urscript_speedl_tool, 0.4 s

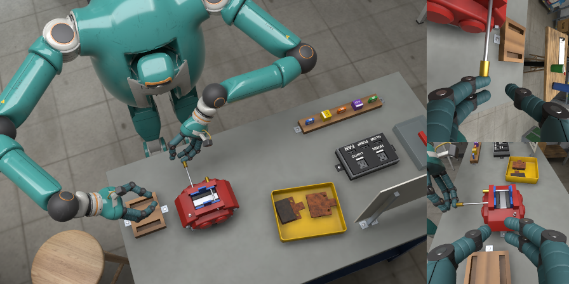R -230 1087 386, 74 62 27, 35 -1 -94, 17, tips 0 -18 146, 12 17 146, -12 16 146. L -165 1170 559, -52 72 -46, -70 -67 -26, 19, tips 0 18 145, 12 -18 147, -12 -17 147. Base. Camera 2128, -4 89 46, 100 5 0

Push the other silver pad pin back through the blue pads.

speedl(in_tool([0.000, 0.000, 0.000, 0.00, 0.00, 0.00]), a=5) # right
rq_move(221) # right
set_thumb([0.000, 0.000, 0.000]) # right
set_index([0.000, 0.000, 0.000]) # right
set_middle([0.000, 0.000, 0.000]) # right
speedl(in_tool([0.052, -0.001, 0.007, 0.00, 0.00, 0.00]), a=5) # left
rq_move(218) # left
set_thumb([0.000, 0.000, 0.000]) # left
set_index([0.000, 0.000, 0.000]) # left
set_middle([0.000, 0.000, 0.000]) # left
set_base([0.000, 0.000, 0.000])
